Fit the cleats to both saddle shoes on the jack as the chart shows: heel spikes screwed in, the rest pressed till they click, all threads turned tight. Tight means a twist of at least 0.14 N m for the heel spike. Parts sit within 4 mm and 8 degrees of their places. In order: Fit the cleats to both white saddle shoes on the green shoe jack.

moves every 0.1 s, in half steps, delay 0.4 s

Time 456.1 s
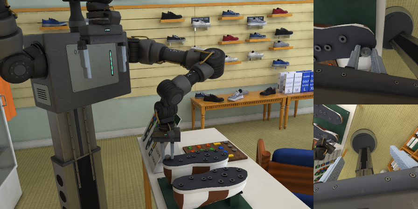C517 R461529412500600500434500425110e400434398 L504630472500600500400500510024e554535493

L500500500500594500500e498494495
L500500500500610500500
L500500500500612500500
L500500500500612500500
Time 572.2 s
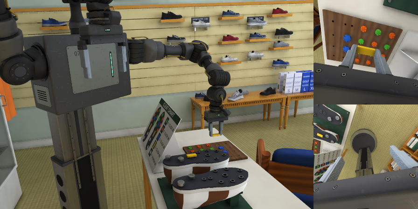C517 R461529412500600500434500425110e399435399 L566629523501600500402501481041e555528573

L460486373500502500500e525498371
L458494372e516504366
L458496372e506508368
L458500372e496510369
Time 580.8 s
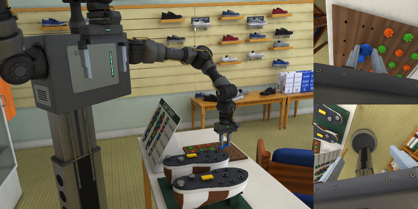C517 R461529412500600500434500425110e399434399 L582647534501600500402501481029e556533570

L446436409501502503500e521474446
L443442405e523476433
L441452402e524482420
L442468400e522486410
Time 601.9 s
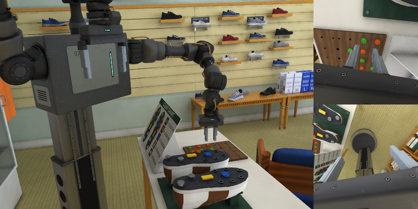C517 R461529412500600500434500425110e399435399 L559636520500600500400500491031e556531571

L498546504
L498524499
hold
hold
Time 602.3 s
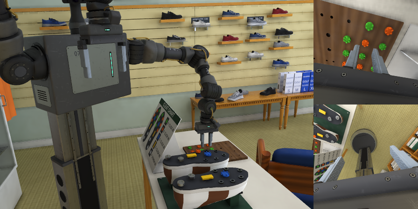C517 R461529412500600500434500425110e399435399 L557652533500600500402500481031e553538574

L500500500
hold
hold
L500514500
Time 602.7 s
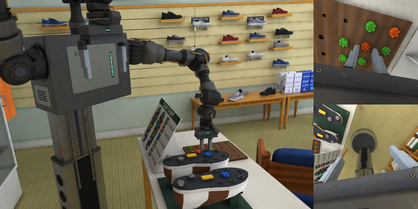C517 R461529412500600500434500425110e399435399 L557656533500600500402500482031e553540573

L500526500500498500500e504514484
L500528500e505514482
L500520500e504506488
hold
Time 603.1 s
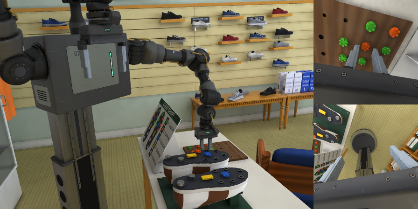C517 R461529412500600500434500425110e399435399 L557657533500600500402500481031e553540573

hold
L500500500
L500500500500500500469
hold
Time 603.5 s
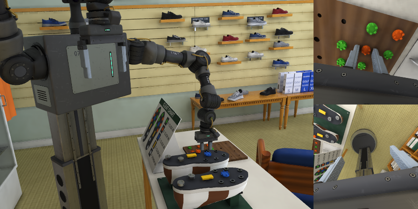C517 R461529412500600500434500425110e399435399 L557662533500600500402500481031e554542570

hold
hold
L500492500
L500478500
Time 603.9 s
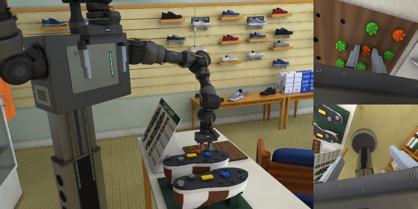C517 R461529412500600500434500425110e399435399 L557662533500600500402500481021e554542570

L498456495
L498434487
L493420474
L492416455500502500500
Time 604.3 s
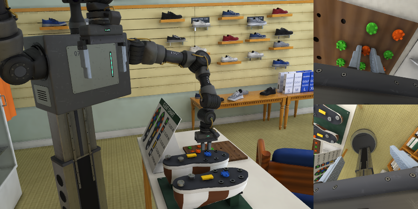C517 R461529412500600500434500425110e399435399 L557660533500600500402500481021e554541571

L488420440
L487426430
L486432423e528472442
L485434420502502501500e529474436
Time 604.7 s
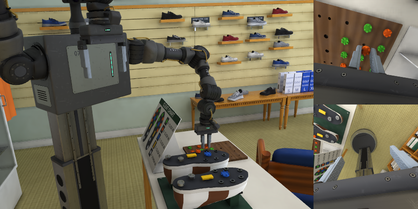C517 R461529412500600500434500425110e399435399 L556645528500600499402500481021e554535574

L483438419e528472429
L483444417
L484458410
L482476405500502500500
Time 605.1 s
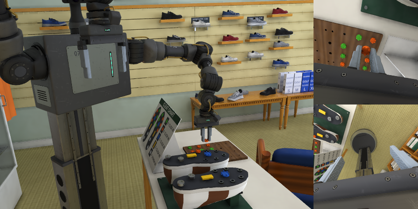C517 R461529412500600500434500425110e399435399 L553630513500600500402500482021e558529565

L484500413
L487524434
L491534461
L497528485
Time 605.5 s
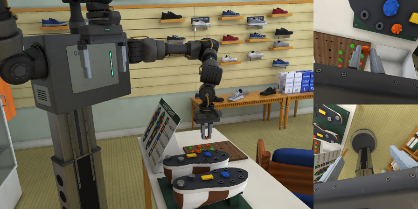C517 R461529412500600500434500425110e399435399 L549621495500600500402500483021e563526547

L501516498
hold
hold
hold
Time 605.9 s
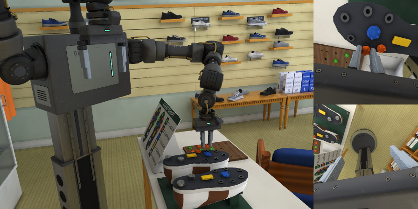C517 R461529412500600500434500425110e399435399 L547627485500600500401500483021e564530536

hold
L499502502
L498506504
L498510504
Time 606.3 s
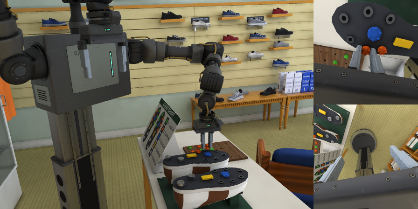C517 R461529412500600500434500425110e399435399 L548627485500600500401500483021e564530536

L500510500
L501512498
L501514498
L500514500
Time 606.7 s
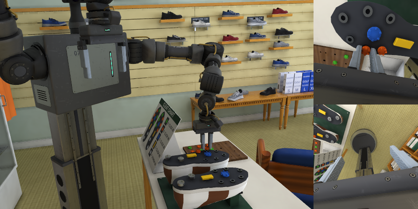C517 R461529412500600500434500425110e399435399 L547629486500600500401500483021e564531537

L499516502
hold
hold
hold
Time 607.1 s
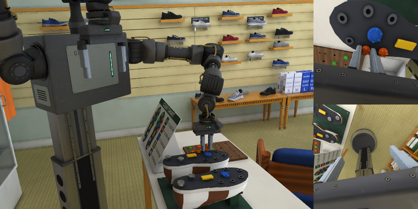C517 R461529412500600500434500425110e399435399 L547630486500600500401500483021e564532536

L499508502
L499502502500500500510
L499500502
hold
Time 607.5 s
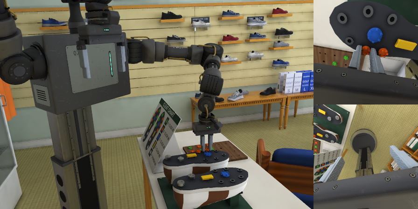C517 R461529412500600500434500425110e399435399 L547630486501600500401501483021e564532536

hold
L500496500
L500484500
L502470505e502476505
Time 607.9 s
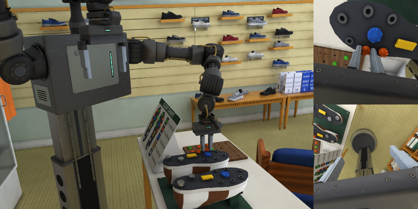C517 R461529412500600500434500425110e399435399 L548630486501600500401501483031e564532537

L509458525e500468530
L518456548e497466557
L518476570499498502500
L514508586
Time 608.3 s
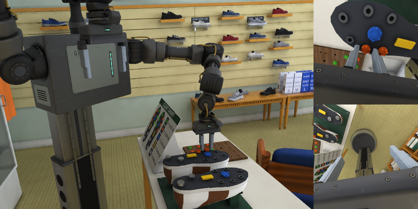C517 R461529412500600500434500425110e399435399 L548627486501600500401501483031e564530537

L502540587
L492560575
L483572563502498501500
L479578554
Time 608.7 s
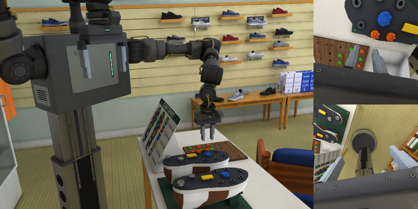C517 R461529412500600500434500425110e399435399 L551622499500600500402500482031e562526552

L478584543501498498500
L480588535e491542509
L486582522e496538495
L494568511
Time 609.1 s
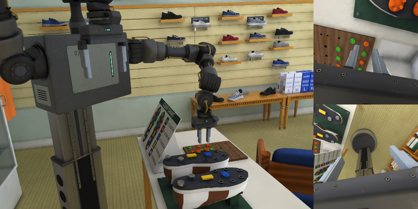C517 R461529412500600500434500425110e399435399 L548636513499600500402499481031e559533563

L497546501
L498524499
L499508497
L500502500
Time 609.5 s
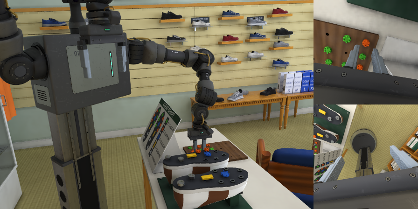C517 R461529412500600500434500425110e399435399 L545653518500600500402500481031e557542562

hold
hold
hold
L500514500
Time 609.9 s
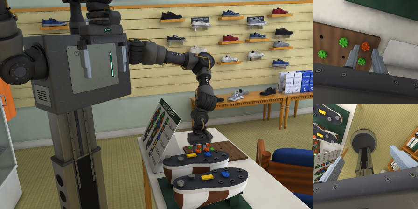C517 R461529412500600500434500425110e399435399 L545656518500600500402500481031e557544561

L499526502
L499528502
L500520500
hold
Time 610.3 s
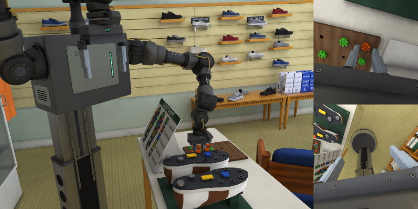C517 R461529412500600500434500425110e399435399 L545657518500600500402500481031e557545561

L500502500
hold
L500500500500500500469
hold
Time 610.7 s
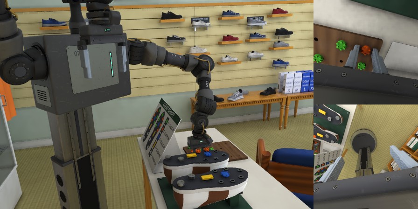C517 R461529412500600500434500425110e399435399 L545662518500600500402500481031e557547560

hold
hold
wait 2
L500492500
L500478500
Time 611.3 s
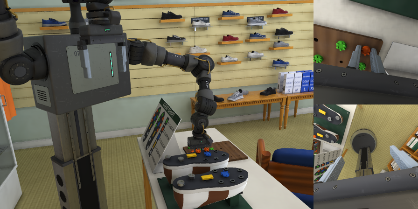C517 R461529412500600500434500425110e399435399 L545662518500600500402500481021e557547560

L501456498
L504432493
L510414485e509448514
L517402473e512444499
L522402462502502501500e514448487
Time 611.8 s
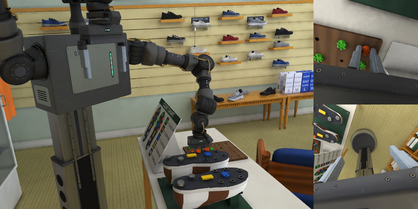C517 R461529412500600500434500425110e399435399 L545659518500600500402500481021e557545561

L528404451e516450479
L531410441e518452462
L530422430500502500500e519456447
L530444416
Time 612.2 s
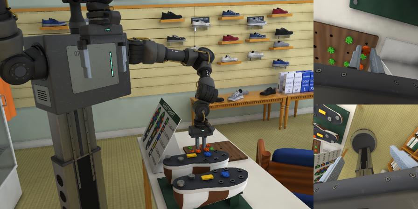C517 R461529412500600500434500425110e399435399 L548641514501600500402500481021e559534563

L528470402
L521498407
L513524428
L506534458
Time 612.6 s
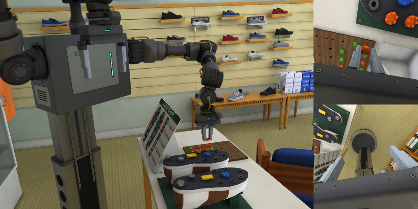C517 R461529412500600500434500425110e399435399 L554624502500600499402500483021e562526553

L504526484
L501514498
hold
hold
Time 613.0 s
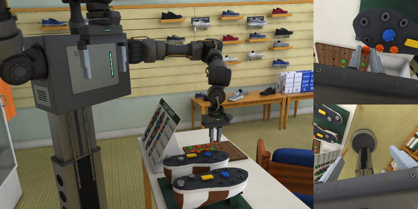C517 R461530411500600500434500425110e399435399 L558625485500600500402500483021e564528537

hold
hold
L500504500
L499508502
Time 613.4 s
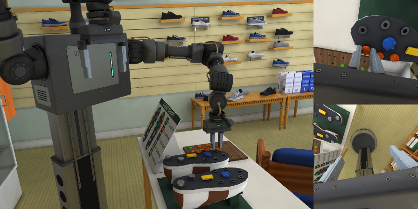C517 R461529412500600500434500425110e399435399 L558627484500600500402500483021e564529537

L499510502
L499510502
L498512499
L498514499
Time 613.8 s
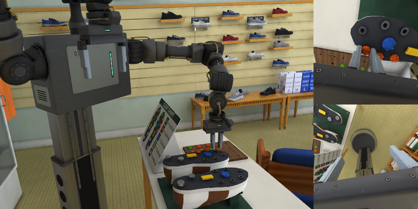C517 R461529412500600500434500425110e399435399 L558628484500600500402500483021e564530537

L500514500
L500518500
L500518500
hold
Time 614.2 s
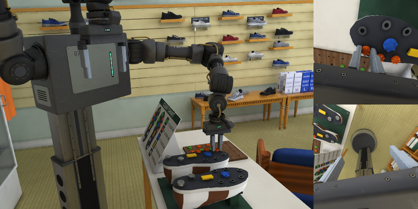C517 R461529412500600500434500425110e399435399 L558630484500600500402500483021e564531536

hold
L500510500
L500502500501500503510
L500500500
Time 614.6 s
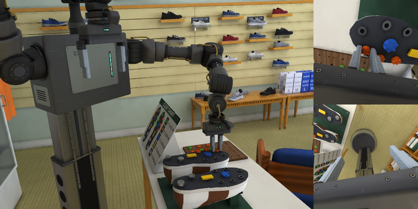C517 R461529412500600500434500425110e399435399 L558630484501600500402501483021e564531536

hold
hold
L497496501
L499484502
L502470505
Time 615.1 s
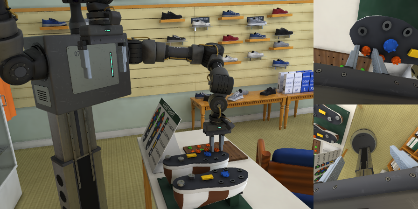C517 R462529412500600500434500425110e399435399 L558630484500600500402500483031e564531536

L507460526e500468530
L513458557
L522476593
L526504619500498500500
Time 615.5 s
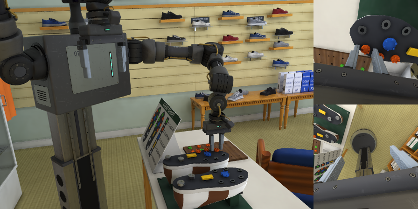C517 R461529412500600500434500425110e399435399 L558627484500600500402500483031e564529537

L530536628
L530556624
L528572616
L525578608500498500500e471520564
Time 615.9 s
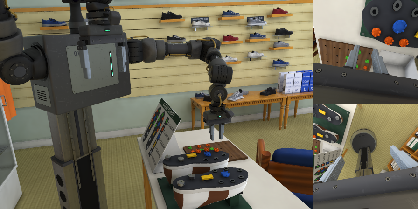C517 R461529412500600500434500425110e399435399 L562622501500600500402500482031e562525555

L522586593
L517590572
L508586545
L504572518
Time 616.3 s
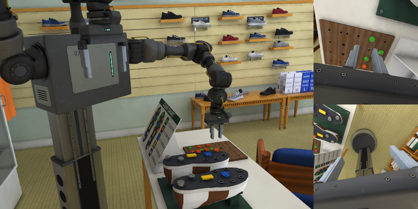C517 R461529412500600500434500425110e399435399 L568636525499600500402499481031e555530572

L501546503
L500524500
hold
L498502499
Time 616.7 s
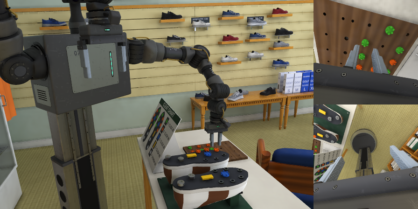C517 R461529412500600500434500425110e399435399 L570653536499600500402499481031e554537573

hold
hold
hold
L501512498
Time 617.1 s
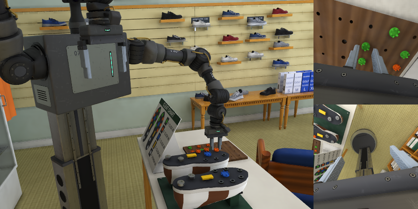C517 R461529412500600500434500425110e399435399 L570656536500600500402500481031e554539571

L500524500
L499528502
L500520500500500500469
L500510500
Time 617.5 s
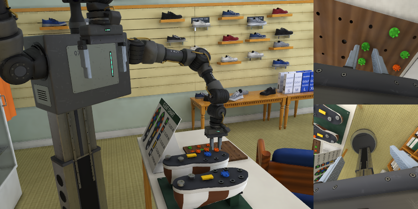C517 R461529412500600500434500425110e399435399 L571657536500600500402500481031e554540571

hold
hold
L500498500
L500486500
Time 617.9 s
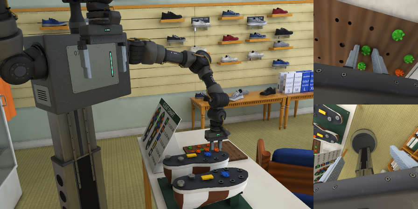C517 R461529412500600500434500425110e399435399 L571662536500600500402500481022e555542569

L500468500e502476510
L497444492
L492424480
L482412457
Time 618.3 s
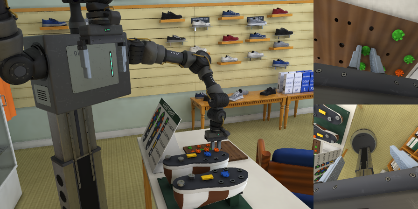C517 R461529412500600500434500425110e399435399 L571661536500600500402500481021e554542570

L473408432
L467412415502502501500
L465418407e524470454
L463426402e529470436
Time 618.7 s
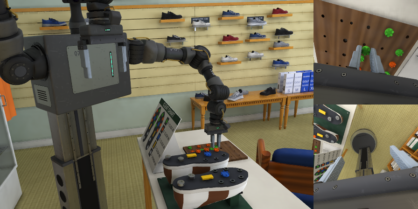C517 R461529412500600500434500425110e399435399 L569647532500600499402500481021e554534573

L461432398e530472421
L457446392500502500500
L454460388
L452478385
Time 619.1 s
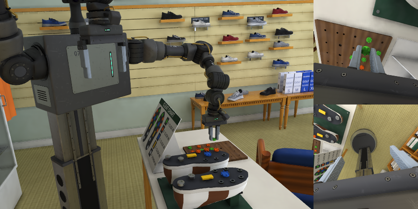C517 R461529412500600500434500425110e399435399 L562630514500600500402500482021e558528565

L453492383
L453502383e505502369
L456508389500502500500
L467520413
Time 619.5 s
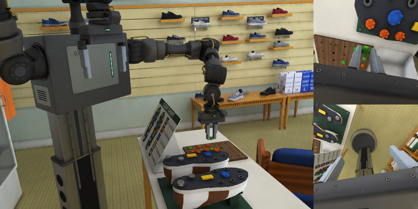C517 R461529412500600500434500425110e399435399 L553621491500600500402500482021e563526544

L477534445
L489530474
L497520494
L502510501
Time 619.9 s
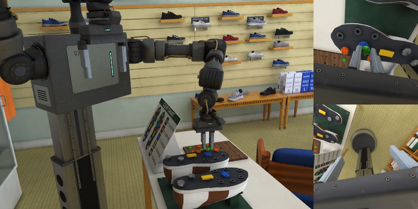C517 R461529412500600500434500425110e399435399 L544623469500600501401500483021e563527520

hold
hold
hold
L498500499
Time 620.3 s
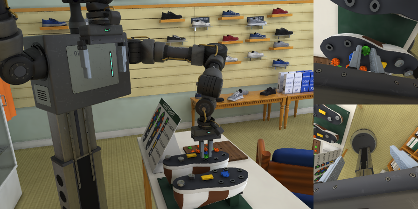C517 R461529412500600500434500425110e399435399 L543627466500600500401500483021e562531516

L499504502
L499508502
L500512500
L500512500
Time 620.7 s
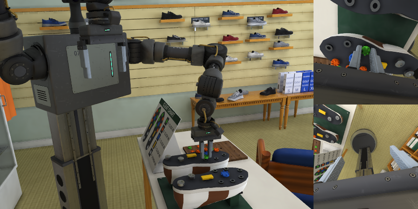C517 R461529412500600500434500425110e399435399 L543628466500600500401500483021e562531516

L500512500
L500514500
L500518500
L500518500
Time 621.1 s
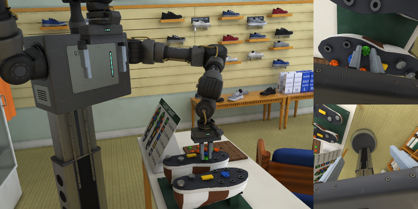C517 R461529412500600500434500425110e399435399 L543629466500600500401500483021e562532516

hold
hold
L499508502
L499502502500500500510
